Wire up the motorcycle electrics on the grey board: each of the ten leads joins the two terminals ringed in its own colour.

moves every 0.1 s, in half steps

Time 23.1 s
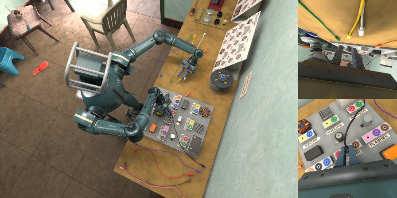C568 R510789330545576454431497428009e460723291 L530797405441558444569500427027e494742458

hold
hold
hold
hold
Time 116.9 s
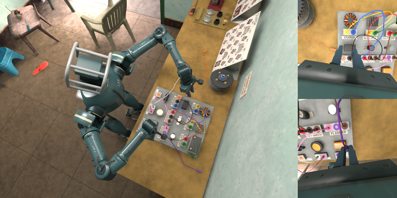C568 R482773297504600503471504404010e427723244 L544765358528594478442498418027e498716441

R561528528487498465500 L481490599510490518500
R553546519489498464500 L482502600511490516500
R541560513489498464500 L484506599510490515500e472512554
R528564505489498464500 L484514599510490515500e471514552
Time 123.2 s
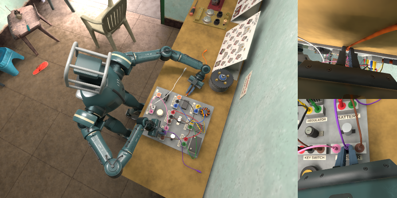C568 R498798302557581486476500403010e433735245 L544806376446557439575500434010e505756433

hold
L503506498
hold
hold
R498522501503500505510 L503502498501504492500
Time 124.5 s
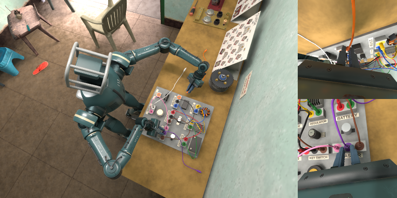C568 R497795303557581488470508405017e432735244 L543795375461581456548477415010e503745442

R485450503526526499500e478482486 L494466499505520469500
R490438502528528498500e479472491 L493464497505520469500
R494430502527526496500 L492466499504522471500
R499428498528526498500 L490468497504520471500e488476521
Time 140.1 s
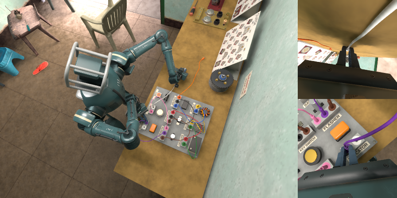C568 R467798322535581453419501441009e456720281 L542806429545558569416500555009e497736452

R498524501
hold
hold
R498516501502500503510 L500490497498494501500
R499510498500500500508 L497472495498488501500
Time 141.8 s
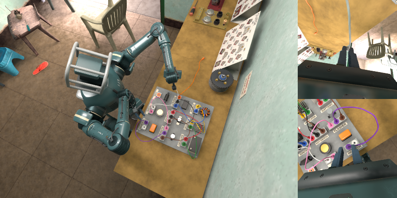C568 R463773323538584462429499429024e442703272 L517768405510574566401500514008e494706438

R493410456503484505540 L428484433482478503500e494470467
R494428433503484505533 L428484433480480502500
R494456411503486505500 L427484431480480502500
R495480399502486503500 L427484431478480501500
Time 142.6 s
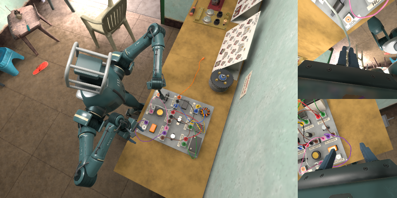C568 R461754289539589475447499415070e402717236 L487761376493590542401500483008e491695425

R490544416502484503500 L445496419475480496500e499490464
R483550434502484503500 L447496415474480494500e497490461
R483542455502488503500 L451498412474480494500e491484455
R488530472501490504500 L454500410475480493500e484480453
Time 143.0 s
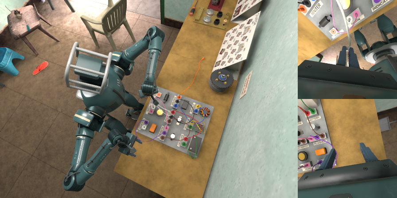C568 R459764272539590481457500410070e384730230 L475760358492597524405500469009e489692416

R494514487 L457502411474480491500e481478452
L457502411473480490500e477478450
R500500500 L458504409472480488500e470476447
L460508408474480487500e465476444
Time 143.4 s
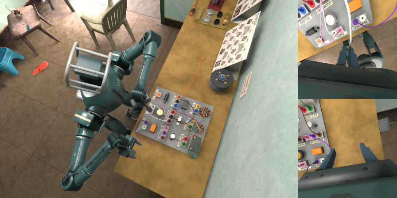C568 R458767270539591483460499408070e381732230 L465760338497600505411500455009e484687405

L462520412472480485500e459476438
L463536416473480482500e452476436
L471558435473480482500e445478439
L481580455475480481500e434478441
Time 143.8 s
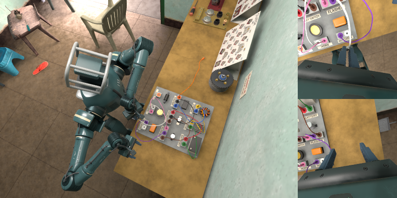C568 R458767269538591482460499408070e382732230 L456768318512598484420500440009e474682391

L493592476473480480500e420478439
L505596489474480477500e420488431
L518584495476480476500e432502431
L530566494477480477500e455518436
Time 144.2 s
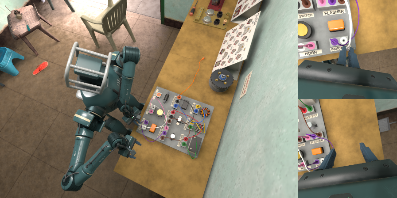C568 R458767269538591482460499408070e382732230 L457787315531590470430500429009e458680376

L533538491479484481500e486522456
R500500500 L532516490484488484500e506520474
L520504493490492490500e508512487
hold
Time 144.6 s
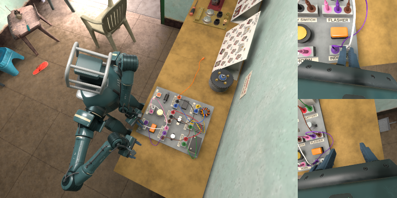C568 R458767269538591482460499408070e381732230 L462792313543582464436500423009e457684369

hold
hold
Le535514505
Le569530508
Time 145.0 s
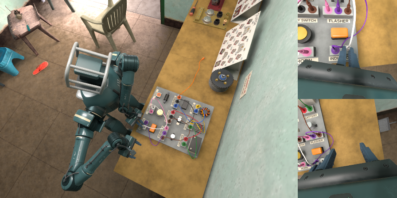C568 R457767269538591482460499408070e381732230 L463792313545582463437500422009e460685369

Le580540510
Le577546509
L500498500e575552509
Le569556508
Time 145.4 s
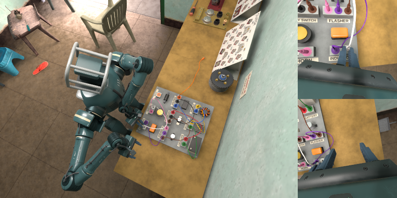C568 R457767269539591482460499408070e381732230 L462792313544582464437499422009e476695371

Le561560506
Le559568507
Le555570508
Le547572508
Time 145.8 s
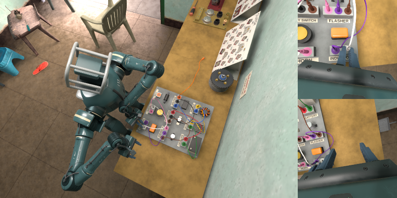C568 R457767269538591482460499408070e381732230 L462792313544582464437499422010e489709373

L503502500e536566506
L501510502500500497500e524552500
L501516502499500496500e510534493
L498516501
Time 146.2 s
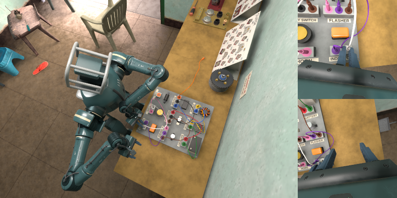C568 R458767269538591482460499408070e381732230 L463794313546581463437500422010e495721373

L500516500
L500516500501500502500
L500520500
L498526501503500505500
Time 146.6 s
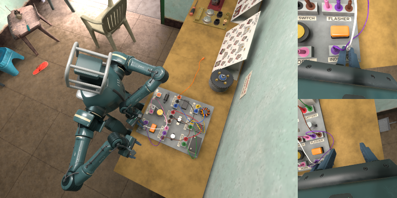C568 R457767269538591482460499408070e381732230 L463797313546581463437500422010e495723372

L500530503
L500522503505500504500
hold
hold
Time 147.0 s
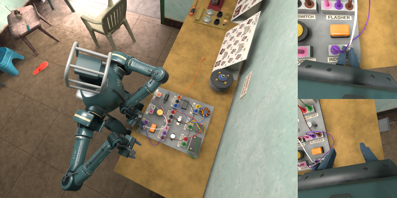C568 R457767270539591482460499408070e381732230 L463798313546581464437500422010e495724372

hold
hold
Le508528501
Le516548506
L500520503503500505510e513552505
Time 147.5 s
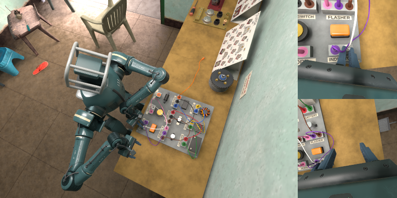C568 R457767270539591482460499408070e381732230 L463798313546581464437500422010e496728373

L501516502502500503508e507536503
L503500498499500498500e504512502
L505496497
L500494497
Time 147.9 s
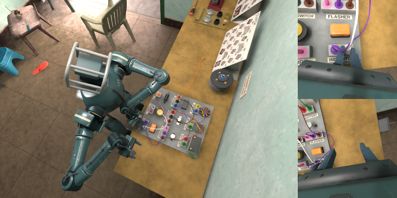C568 R458767269538591482460499408070e381732230 L463799313546581464437500422018e497732373

L500494500
L498492501
L493484505502506503500
L485474510507512507500
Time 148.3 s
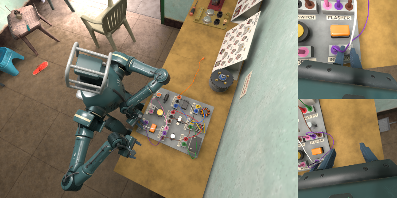C568 R458767269538591482460499408070e381732230 L462797314544582463436500423018e498731374

L479456519511518512500
L474434528515522514500
L473414531516524516500
L480402531516524513500
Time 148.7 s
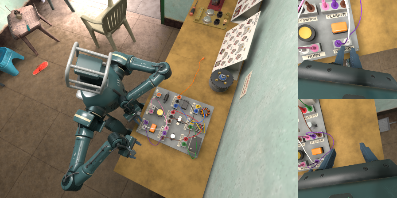C568 R458767269538591482460499408070e381732230 L458786318532588465427500432018e500724382

L505404538518524512500
L529414548519526513510e519476582
L553438561519526513500
L569462571520524511500
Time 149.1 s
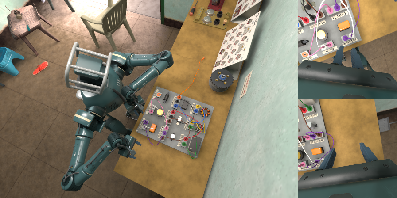C568 R457767269538591483460499408070e381732230 L460766327517595472415500447023e504719399

L580482576520524511500
L584494578521524509500
L584498578522524507500
L583500576521524505500
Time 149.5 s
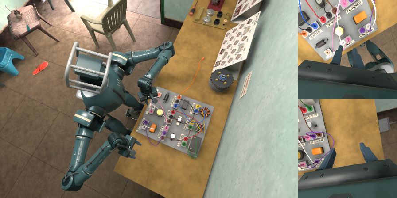C568 R458767269538591483460499408070e381732230 L480762346505599486406500466028e507726420

L581500577521524505500e491510570
L584500578522524504500e482484569
L584500578524526503500e475462562
L582500575524526503500e474460550
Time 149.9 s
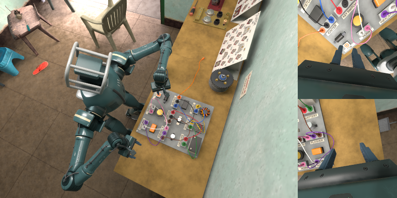C568 R458767269539591482460499408070e381732230 L497762363500600502401500484028e503724435

L582500575523524501500e474462540
L583500576522524499500e476464532
L581502577522524499500e477464526
L581506577523526498500e479470519
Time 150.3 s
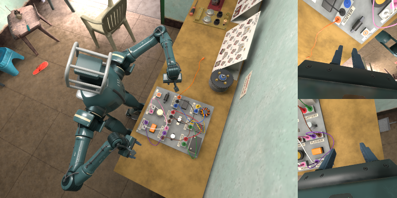C568 R458767269538591482460499408070e381732230 L515763380500598518400500501028e498717443

L580510579522526497500e482476515
L578514580521524495500e487490516
L575518579523524494500e494506516
L575524579523526494500e497516520
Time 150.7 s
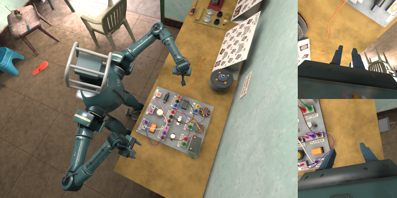C568 R457767269538591482460499408070e381732230 L532765397506594533402500520028e495715447

L574528580521526492500e496518522
L572530581523526491500e494518523
L571530580522524489500
L571532580519524489500
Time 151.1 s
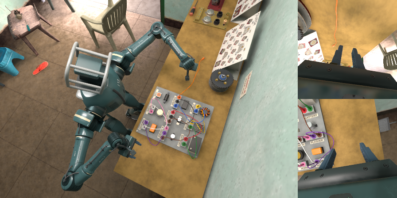C568 R457767269538591482460499408070e381732230 L545771413516588544407499536028e494719452

L571534580521526488500
L571534580521526488500
L568536577520526486500
L569544574518526485500e489540530
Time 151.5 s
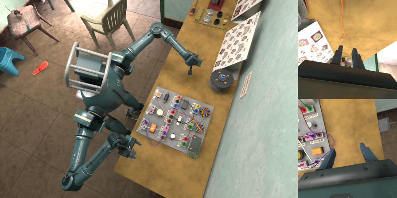C568 R458767269538591483460499408070e381732230 L561779433533578553416500554028e492725458

L567552571518526485500e491544526
L563560566517526486500e490546524
L555564557516526484500e491544521
L547564545516524481500e490538517
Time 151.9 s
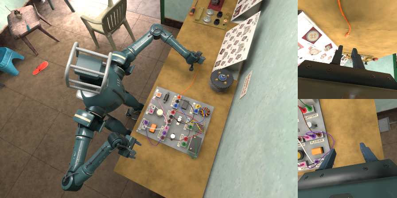C568 R458767269538591482460499408070e381732230 L574791448550567554427499568028e490734463

L533552530513522484500e492538516
Re502504499 L524538517510520486500
L513520508506512491500
L504508499
